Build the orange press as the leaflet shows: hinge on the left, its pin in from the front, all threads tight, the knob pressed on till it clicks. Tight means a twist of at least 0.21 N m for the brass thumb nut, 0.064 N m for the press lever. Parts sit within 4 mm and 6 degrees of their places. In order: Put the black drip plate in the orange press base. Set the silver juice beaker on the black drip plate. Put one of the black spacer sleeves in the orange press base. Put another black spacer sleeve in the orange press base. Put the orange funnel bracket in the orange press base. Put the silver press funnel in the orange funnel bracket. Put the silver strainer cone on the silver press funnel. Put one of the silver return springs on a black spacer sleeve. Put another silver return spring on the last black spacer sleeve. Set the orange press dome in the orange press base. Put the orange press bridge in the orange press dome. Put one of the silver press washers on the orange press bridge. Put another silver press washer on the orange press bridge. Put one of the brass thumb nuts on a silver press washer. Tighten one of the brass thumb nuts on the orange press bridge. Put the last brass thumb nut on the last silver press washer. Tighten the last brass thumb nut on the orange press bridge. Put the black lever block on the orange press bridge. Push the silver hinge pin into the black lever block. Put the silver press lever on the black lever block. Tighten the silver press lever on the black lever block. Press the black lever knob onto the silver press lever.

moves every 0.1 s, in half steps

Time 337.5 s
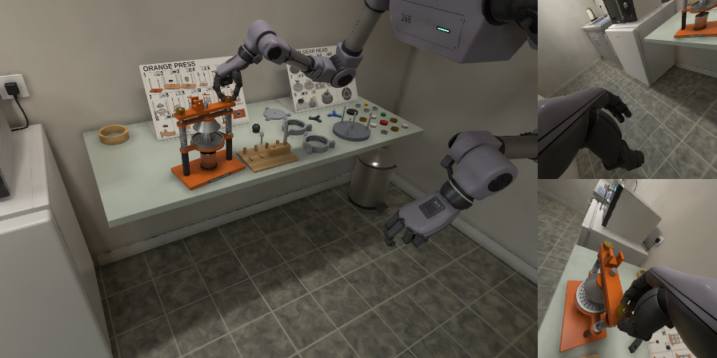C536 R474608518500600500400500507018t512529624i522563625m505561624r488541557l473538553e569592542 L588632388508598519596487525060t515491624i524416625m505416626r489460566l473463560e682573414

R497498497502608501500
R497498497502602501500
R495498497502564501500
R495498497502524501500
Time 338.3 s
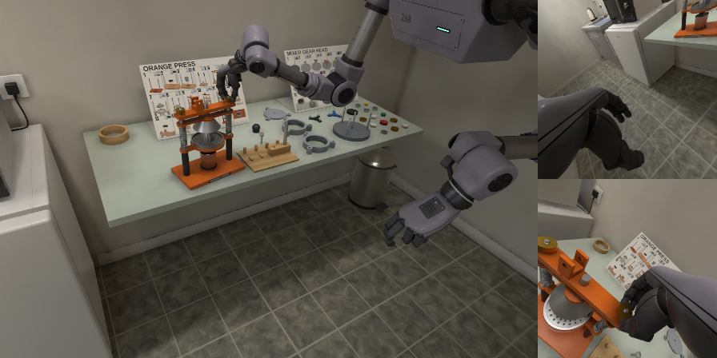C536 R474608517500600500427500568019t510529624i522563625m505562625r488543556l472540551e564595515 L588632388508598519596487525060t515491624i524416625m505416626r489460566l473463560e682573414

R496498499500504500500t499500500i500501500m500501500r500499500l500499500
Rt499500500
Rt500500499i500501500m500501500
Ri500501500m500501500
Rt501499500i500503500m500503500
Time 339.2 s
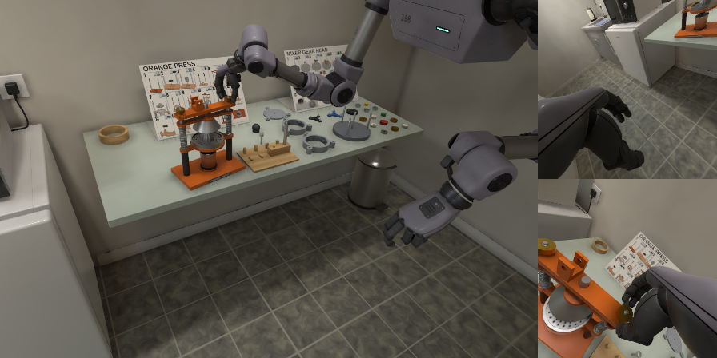C536 R474608517500600500428500569036t513520624i523571625m505571625r489541561l473538555e563595515 L588632388508598519596488525060t515491624i524416625m505416626r489460566l473463560e682573414

R501500498500468500500t502502500r500499505l500499504
R500500500500436500500
R501500502500422500500
R500500500500418500500t500501500
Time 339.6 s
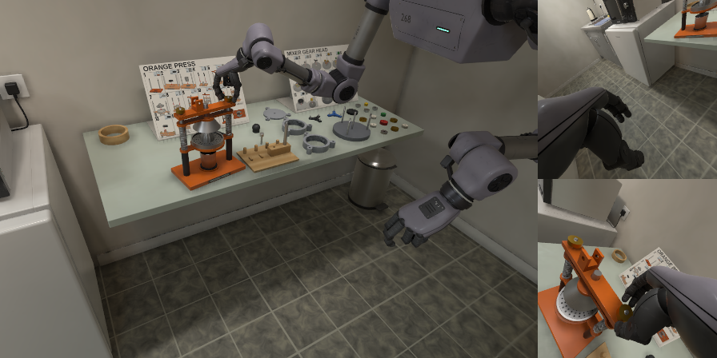C536 R474608517500600501410500544034t515522624i523571625m505570625r489540565l473537559e567595526 L588632388508598520596487525060t515491624i524416625m505416626r489460566l473463560e683573413

R500498500498416499500
R500498500498420499500
R502498501498436501500
R504498499498456501500
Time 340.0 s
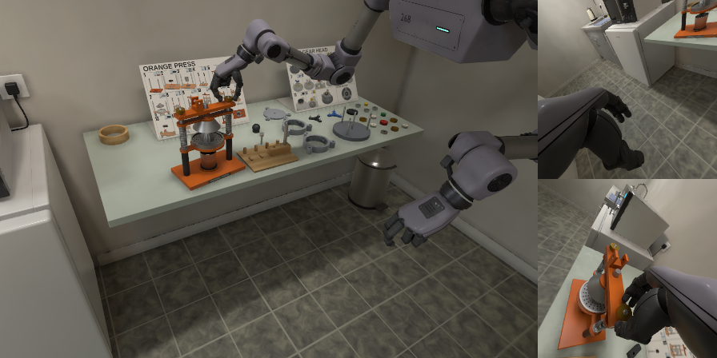C536 R474608517500600502401501487033t515522624i523571625m505570625r489540566l473537559e568588551 L588632389508598520596487525060t515491624i524416625m505416626r489460566l473463560e683573413

R504500501498476499500
R500500500
R500500500498498499500
hold
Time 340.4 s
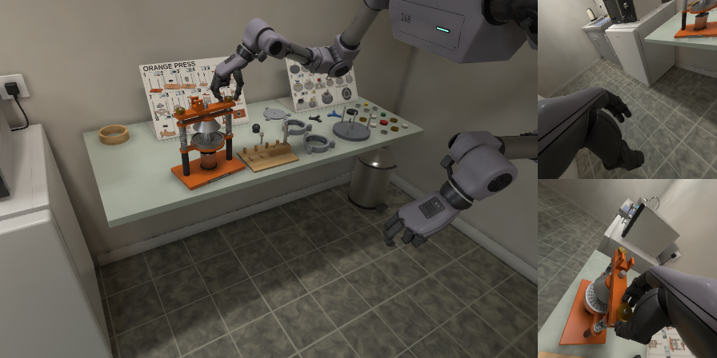C536 R474608517500600500404500472033t515523624i523571625m505570625r489540566l473537559e568585557 L588632388508598519596488525060t515491624i524416625m505416626r489460566l473463560e682573414

hold
Rm500499500
R498500499500502500500t500504500i500496500m500496500
hold
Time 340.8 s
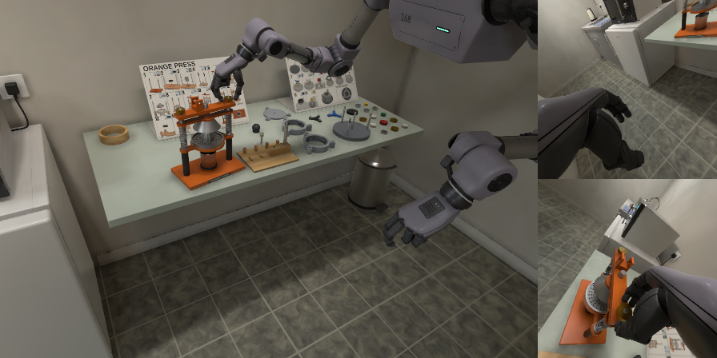C536 R474608517500600500404500472032t515523624i523570625m505569625r489540566l473537559e568584557 L588632388508598519596488525060t515491624i524416625m505416626r489460566l473463560e682573414

R500500500500504500500m500496500
R500500500t500499500i500496500m500496500
R500500500500502500500i500496500m500496500
R500500500500502500500m500495500
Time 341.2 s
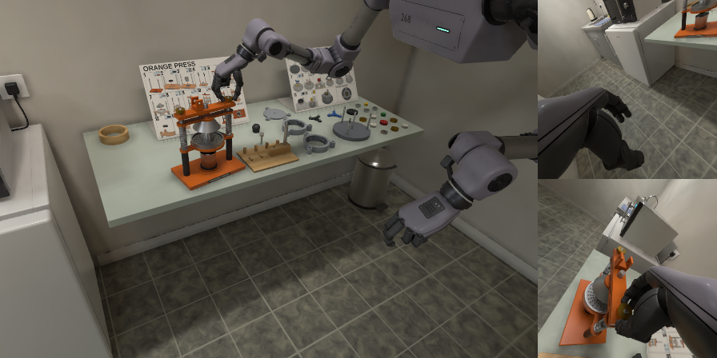C536 R474608517500600500403500474025t515524624i522565625m505564625r489540566l473537559e568585556 L588632388508598519596488525060t515491624i524416625m505416626r489460566l473463560e682573414

R500500500500508500500i500496500m500495500
R500500500500534500500i500501500m500501500
R500500500500564500500t501512498i500495499m500495498r500501499l500500499
R501502498500576500500t502524493i499490496m500491495r500500497l500500498
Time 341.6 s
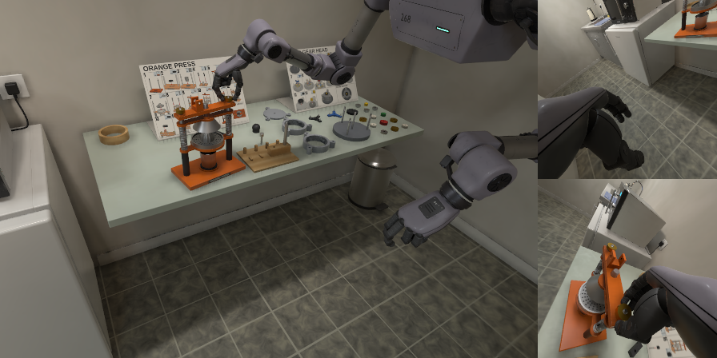C536 R474608517500600499400500498024t515525624i522564625m505563625r489540565l473537559e569590546 L588632388508598519596487525060t515491624i524416625m505416626r489460566l473463560e682573414

R501500498502574501500t504534487i499483494m500484492l500500497
R500500500502548499500m500483491r500500497
Rt507532487i499484494m500482491r500500497l500500498
R501498502502504501500l500500498
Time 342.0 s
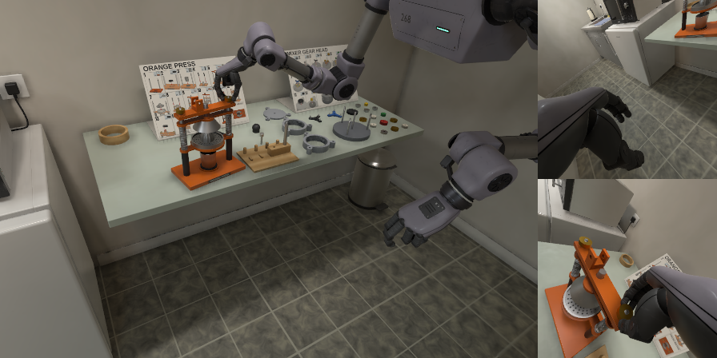C536 R474608517500600500406501533020t511528623i522562625m505562625r489540562l473537556e568595529 L588632388508598519596488525060t515491624i524416625m505416626r489460566l473463560e682573414

Rt509532487m500482492r500500497l500500498
Rt510532487i499483494r500501497l500500498
R499500502500508500500
R499500502500544500500r500501498l500501498
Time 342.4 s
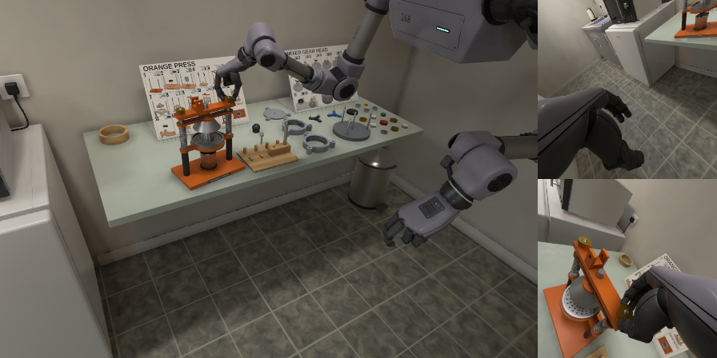C536 R474608517500600500406500535019t512528623i522563625m505561625r488541558l473537554e568595528 L588632388508598519596488525060t515491624i524416625m505416626r489460566l473463560e682573414

R499500502500574500500
R499500496500558500500t509532487m500486493r500501498
R499498498502524501500t512533487l500501499
R501500498
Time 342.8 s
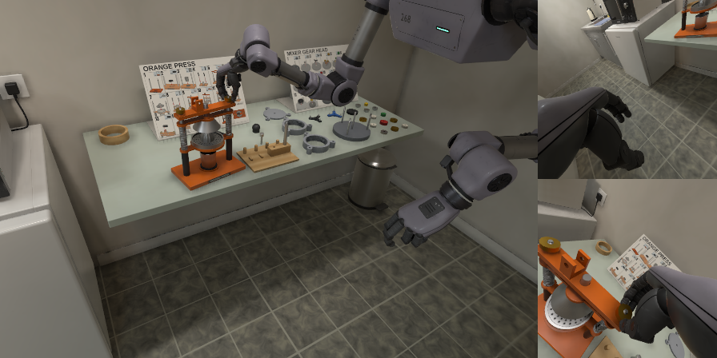C536 R474608518500600500425500566018t509528623i522561625m505560625r488542556l473538552e565595517 L588632389508598519596487525060t515491624i524416625m505416626r489460566l473463560e682573414

hold
R499500498501508498500t515532487r500501500l500501499
R499500498498536499500
R499500498498558499500
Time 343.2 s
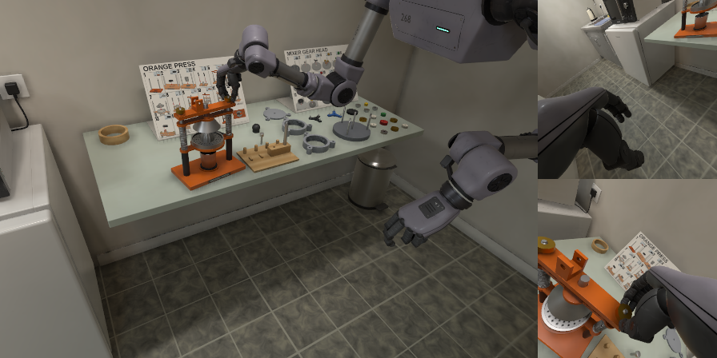C536 R474608518500600500432500573018t510528623i522562625m505560625r488543556l472540551e563595514 L588632389508598519596487525060t515491624i524416625m505416626r489460566l473463560e682573414

R499500498500546500500t515533487l500501500
R499500498500520500500
R499500498500506500500t516533486
hold
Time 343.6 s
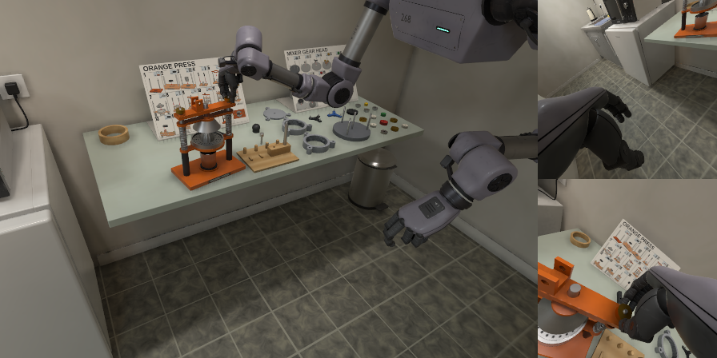C536 R474608518500600500447500585018t510528623i522562625m505560625r488543556l472540551e560594510 L588632389508598519596487525060t515491624i524416625m505416626r489460566l473463560e682573414

hold
R499500498500536500500t517533486
R499500498500562500500
R495498497499548502500
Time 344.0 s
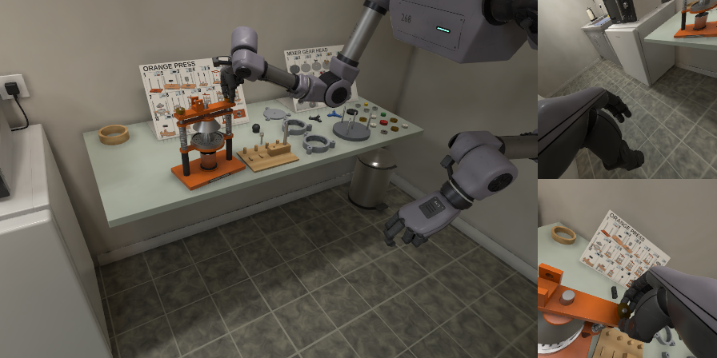C536 R475608518501600501467499594016t511529623i522563625m505556623r488543556l472540551e556593507 L588632389508598519596487525060t515491624i524416625m505416626r489460566l473463560e682573414

R491498495t507531487
R486498496499506502500
hold
Rt507522493i499487496m500494497
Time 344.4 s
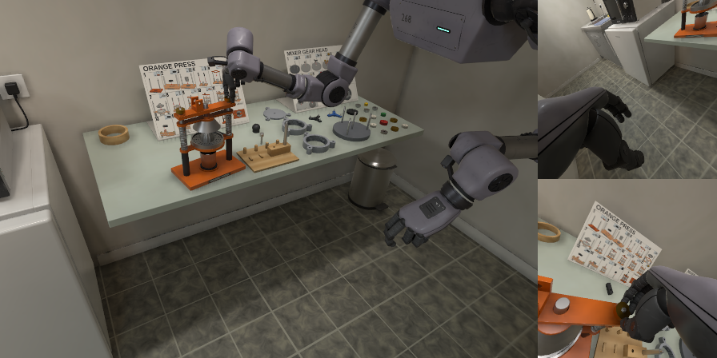C536 R475609518501600501475499597013t509531622i522563625m505555622r488543556l472540551e555592506 L588632389508598519596487525060t515491624i524416625m505416626r489460566l473463560e682573414

Rt503508499i500496499m500498499
R488498497498502501500t501499500i500501500m500499500
Rm500500499
R489498495499500502500t502500500i500501500m500500499
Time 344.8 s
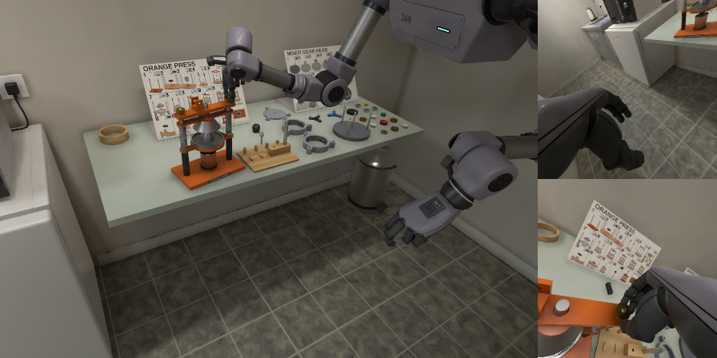C536 R475608518501600500477500597017t508528623i522564625m505556623r488543556l472540551e554592506 L588632389508598519596487525060t515491624i524416625m505416626r489460566l473463560e682573414

R491498495t502500500i500501500m500501500
Rt502498500i500503500m500502500
Rt504494500i501507500m500509501r500499503l500499502
Rt506491501i501509500m500516501r500499505l501498505
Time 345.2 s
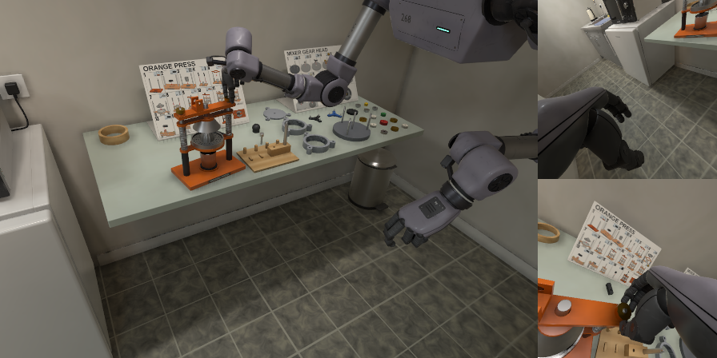C536 R474608518500600501476499597024t509525623i522568625m505561623r488543556l472540551e554592506 L588632388508598519596487525060t515491624i524416625m505416626r489460566l473463560e682573414

Rt507492501i501506500m500516501r500499505l501497506
Rt504497501i500502500m500511501r500499506l500498506
Rt501500501m500502501r500499505
R500486500500490500500t500498500i500503500m500502501r500499504
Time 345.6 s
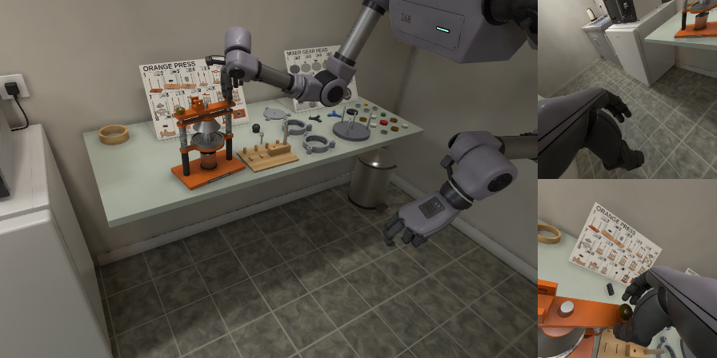C536 R474608517500600500476500597041t515519624i523573625m505576625r489541564l473537558e554592506 L588632388508598519596487525060t515491624i524416625m505416626r489460566l473463560e682573414

R499464502500474500500t500494500i501507500m500504500l500500501
R504462524498466499500t500491500i501510500m500508500
R512478555494464500500t500489500i501511500m500510500
R512506578494464498500t500489500i501511500m500511500
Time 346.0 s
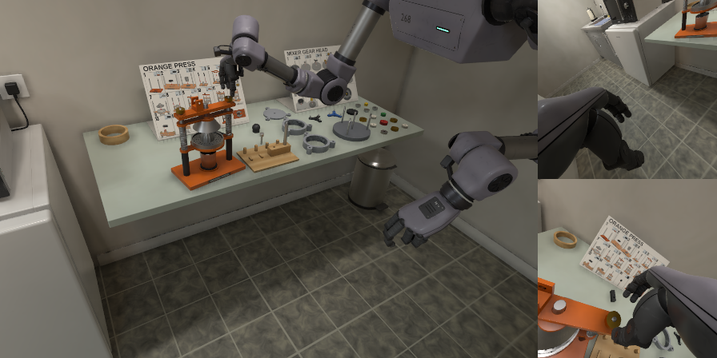C536 R474602520500600499459501591054t515513624i524581625m505581625r489540565l473537559e556593515 L588632388508598519596488525060t515491624i524416625m505416626r489460566l473463560e683573413

R503536588497464497500t500488500i501511500m500512500
R490560582499470498500t500490500i501509500m500509500
R480574575499476498500t500494500
R472582565498480499500
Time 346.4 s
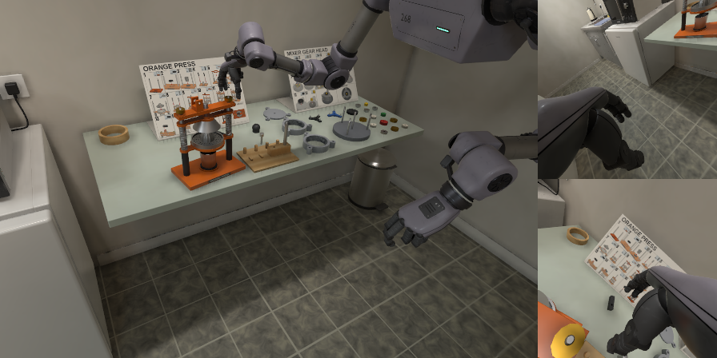C536 R474611538503600498438504578081t515499624i525594626m505594625r489540565l473537559e563590544 L588632389508598520596487525060t515491624i524416625m505416626r489460566l473463560e683573413

R467586561498482501500m500501500
R467590560499482504500
R467590560499484504500
R472594557499484504500
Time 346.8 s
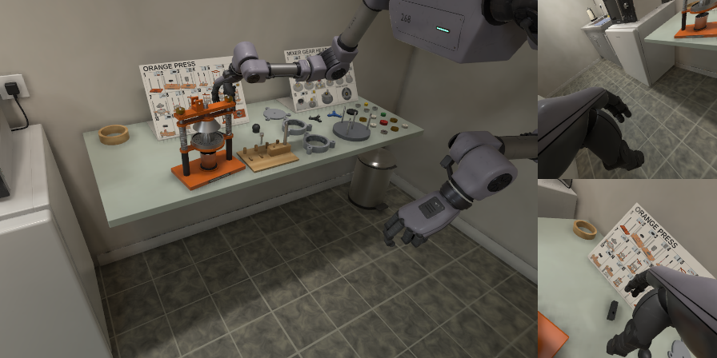C536 R466632553503600497426505568083t515498624i525595626m505596625r489540565l473537559e564586553 L588632388508598519596488525060t515491624i524416625m505416626r489460566l473463560e683573413

R471594554501482504500
R475594547503482505500
R476594541505482505500
R483580533505486503500
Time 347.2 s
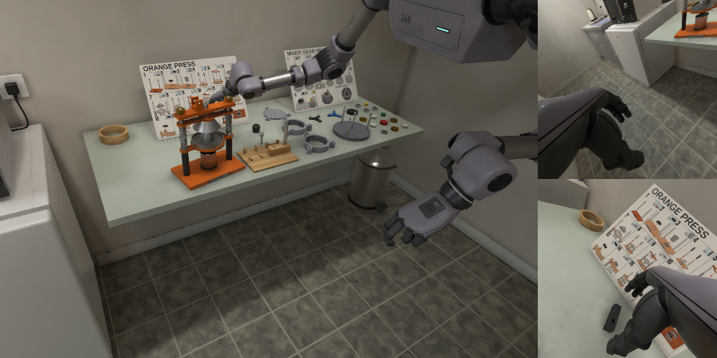C536 R461652563502600498418502557083t515498624i525595626m505596625r489540565l473537559e561586551 L588632388508598519596488525060t515491624i524416625m505416626r489460566l473463560e682573414

R487564525503488503500
R490542514503492503500
R497518503
hold
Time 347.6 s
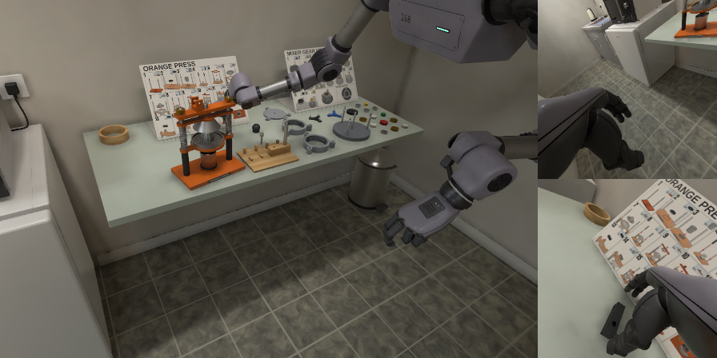C536 R459661567501600500414500552083t515498624i525595626m505596625r489540565l473537559e557586548 L588632388508598519596488525060t515491624i524416625m505416626r489460566l473463560e682573414

hold
R500504500m500499500
R500516500t500504500i500497500m500496500
R501528498t500505500i500496500m500495500
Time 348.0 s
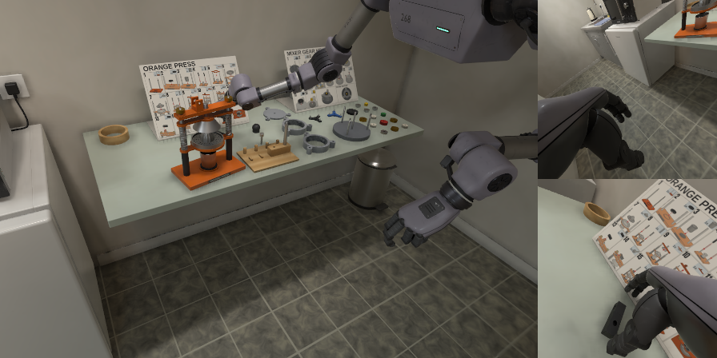C536 R459662567500600501414500552081t515499624i525595626m505595625r489540565l473537559e556587547 L588632388508598519596487525060t515491624i524416625m505416626r489460566l473463560e682573414

R501534498t500505500i500496500m500495500
R501532498t500505500i500496500m500495500
R500524500t500505500i500496500m500495500
R500516500t500505500i500496500m500495500
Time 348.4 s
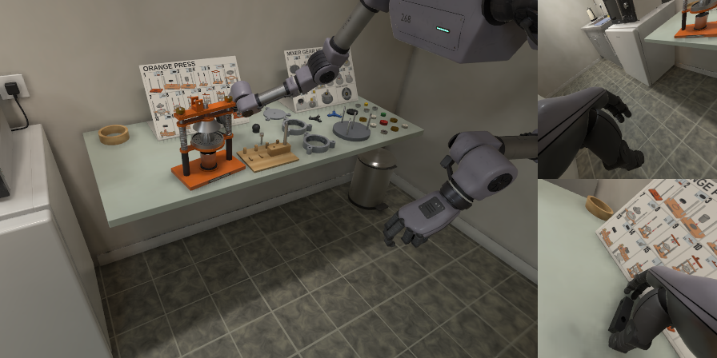C536 R459669567501600500415500552069t515505624i524590626m505588625r489540565l473537559e553587543 L588632388508598519596488525060t515491624i524416625m505416626r489460566l473463560e682573414

R500508500t500505500i500496500m500495500
Rt500504500i500496500m500495500
Rt500504500i500495500m500495500
Rt500499500i500495500m500495500
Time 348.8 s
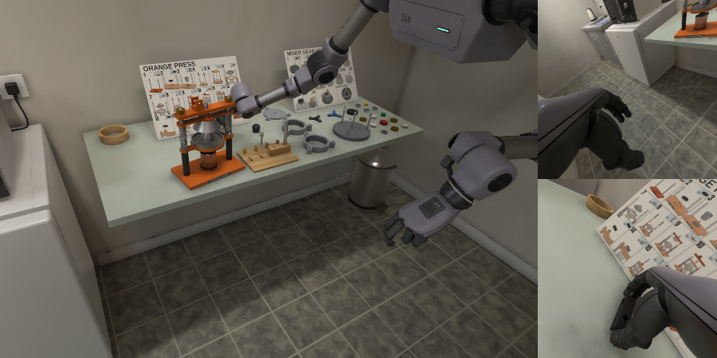C536 R459670567500600501415500552060t515509624i524585626m505582625r489540565l473537559e553587542 L588632388508598519596488525060t515491624i524416625m505416626r489460566l473463560e682573414

Ri500495500m500499500
Ri500495500
Ri500495500m500501500
Rt500505500i500498500m500498500
Rt500514499i500495499m500494499r500500498l500500498
Rt501523498i499492499m500490498r500500497
